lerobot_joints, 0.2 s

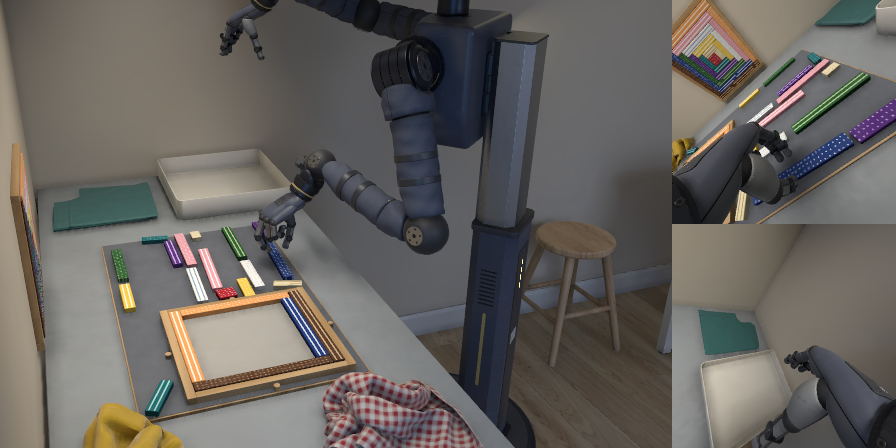R joints 95 12 -71 80 -123 95 -119, 622 4 430, 0 0 -100, 100 0 0, 96, tips 15 -12 123, 21 106 124, 4 106 125, -13 107 122, -28 104 102. L joints -21 12 -8 131 -24 -88 57, 346 282 53, 0 0 -100, -68 -73 0, 27, tips 15 -26 124, 24 -68 126, 6 -68 125, -10 -40 66, -22 -39 60. Torso joints 782. Base. Camera -517 1609 804, 43 -81 -40, -88 -47 1
{"right_j1.pos": 94.6, "right_j2.pos": 11.8, "right_j3.pos": -70.6, "right_j4.pos": 79.9, "right_j5.pos": -123.3, "right_j6.pos": 94.7, "right_j7.pos": -118.8, "right_grip.pos": 100, "right_thumb_x.pos": 14.9, "right_thumb_y.pos": -12.0, "right_thumb_z.pos": 123.1, "right_index_x.pos": 21.1, "right_index_y.pos": 105.6, "right_index_z.pos": 124.2, "right_middle_x.pos": 3.9, "right_middle_y.pos": 106.3, "right_middle_z.pos": 125.3, "right_ring_x.pos": -12.6, "right_ring_y.pos": 106.7, "right_ring_z.pos": 121.6, "right_little_x.pos": -28.2, "right_little_y.pos": 104.4, "right_little_z.pos": 102.2, "left_j1.pos": -21.3, "left_j2.pos": 11.7, "left_j3.pos": -8.3, "left_j4.pos": 130.7, "left_j5.pos": -23.8, "left_j6.pos": -88.0, "left_j7.pos": 57.1, "left_grip.pos": 28, "left_thumb_x.pos": 15.0, "left_thumb_y.pos": -25.7, "left_thumb_z.pos": 124.5, "left_index_x.pos": 23.6, "left_index_y.pos": -67.8, "left_index_z.pos": 125.5, "left_middle_x.pos": 6.1, "left_middle_y.pos": -67.9, "left_middle_z.pos": 125.3, "left_ring_x.pos": -9.7, "left_ring_y.pos": -40.2, "left_ring_z.pos": 66.1, "left_little_x.pos": -21.6, "left_little_y.pos": -39.1, "left_little_z.pos": 60.0, "t1.pos": 781.8, "forward.pos": 0.0, "left.pos": 0.0, "turn_left.pos": 0.0}

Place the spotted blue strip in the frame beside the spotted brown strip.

{"right_j1.pos": 94.6, "right_j2.pos": 11.8, "right_j3.pos": -70.6, "right_j4.pos": 79.9, "right_j5.pos": -123.3, "right_j6.pos": 94.7, "right_j7.pos": -118.8, "right_grip.pos": 100, "right_thumb_x.pos": 14.9, "right_thumb_y.pos": -12.0, "right_thumb_z.pos": 123.1, "right_index_x.pos": 21.1, "right_index_y.pos": 105.6, "right_index_z.pos": 124.3, "right_middle_x.pos": 3.9, "right_middle_y.pos": 106.3, "right_middle_z.pos": 125.3, "right_ring_x.pos": -12.6, "right_ring_y.pos": 106.7, "right_ring_z.pos": 121.6, "right_little_x.pos": -28.2, "right_little_y.pos": 104.3, "right_little_z.pos": 102.2, "left_j1.pos": -22.1, "left_j2.pos": 12.2, "left_j3.pos": -8.5, "left_j4.pos": 128.5, "left_j5.pos": -23.8, "left_j6.pos": -85.5, "left_j7.pos": 58.8, "left_grip.pos": 28, "left_thumb_x.pos": 15.1, "left_thumb_y.pos": -25.8, "left_thumb_z.pos": 124.9, "left_index_x.pos": 23.6, "left_index_y.pos": -67.7, "left_index_z.pos": 125.5, "left_middle_x.pos": 6.1, "left_middle_y.pos": -68.2, "left_middle_z.pos": 125.7, "left_ring_x.pos": -10.4, "left_ring_y.pos": -40.2, "left_ring_z.pos": 66.4, "left_little_x.pos": -21.4, "left_little_y.pos": -39.1, "left_little_z.pos": 60.3, "t1.pos": 782.0, "forward.pos": 0.0, "left.pos": 0.1, "turn_left.pos": 0.0}
